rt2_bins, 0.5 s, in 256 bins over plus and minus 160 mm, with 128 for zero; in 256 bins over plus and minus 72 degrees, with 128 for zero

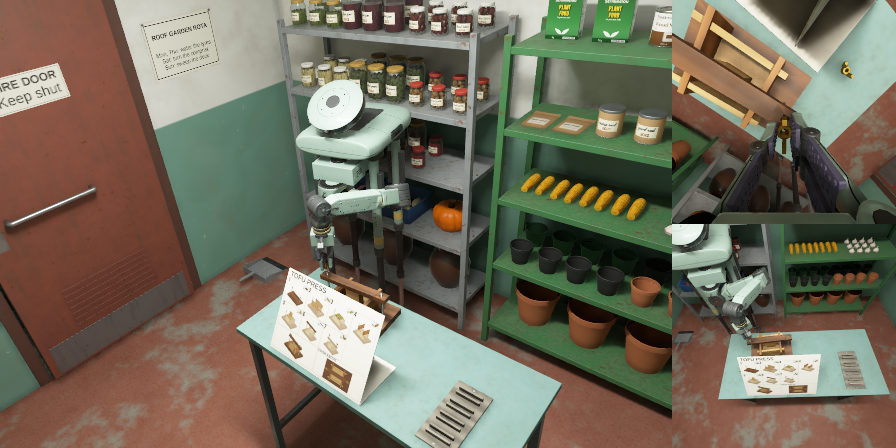R 604 172 998, 0 0 -100, 42 -91 0, 16. Base. Camera 1846 1038 2105, -71 -46 -53, -49 87 -10

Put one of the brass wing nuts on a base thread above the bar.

0 128 127 121 128 129 128 255 128 128 128
